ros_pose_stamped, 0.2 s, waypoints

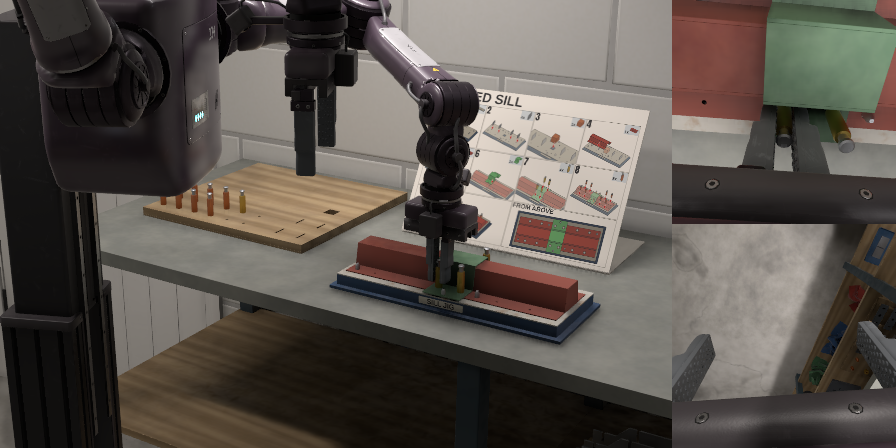R 350 -273 401, 0 0 -100, 0 100 0, 110. L 451 227 56, 0 0 -100, 92 -39 0, 11. Base. Camera 593 -1474 746, -17 93 -33, 98 18 -1
right_pose: {position: {x: 0.3503, y: -0.2727, z: 0.4009}, orientation: {x: 0.000, y: -1.000, z: -0.001, w: 0.001}}
right_gripper: {position: 0.1100}
left_pose: {position: {x: 0.4512, y: 0.2269, z: 0.0559}, orientation: {x: -0.835, y: -0.550, z: 0.002, w: 0.000}}
left_gripper: {position: 0.0108}
base: {forward: 0.0000, left: 0.0000, turn_left: 0.000}

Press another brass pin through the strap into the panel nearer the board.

right_pose: {position: {x: 0.3497, y: -0.2727, z: 0.4009}, orientation: {x: 0.000, y: -1.000, z: -0.001, w: 0.000}}
left_pose: {position: {x: 0.4510, y: 0.2272, z: 0.0572}, orientation: {x: -0.835, y: -0.551, z: 0.002, w: 0.000}}
left_gripper: {position: 0.0268}
base: {forward: 0.0000, left: -0.0001, turn_left: 0.000}
